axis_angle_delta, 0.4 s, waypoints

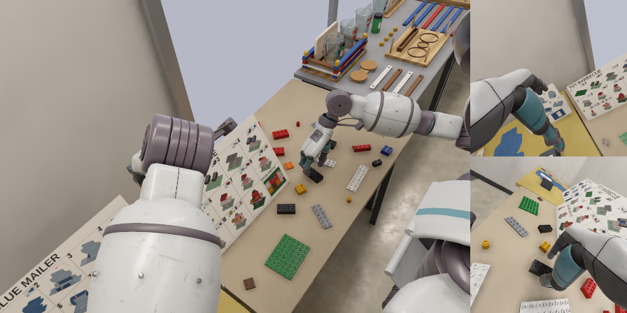R 508 -220 53, -1 2 -100, 25 97 2, 27, tips 21 25 153, 22 91 154, 8 54 93. L 520 328 506, 0 0 -100, -100 0 0, 119, tips 22 14 152, 30 -130 154, 6 -130 154. Base. Camera 110 517 1052, 50 -46 -74, -76 -64 -12

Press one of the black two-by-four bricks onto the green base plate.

right position: 0.1 0.0 -2.4; rotation: 0.02 -0.30 -0.95 0.5; gripper: 1.8; thumb: 0.0 0.6 0.0; index: 0.0 -0.4 0.0; middle: 0.0 0.0 0.0
left position: 0.0 0.0 0.0
base: 0.0 0.0 0.0
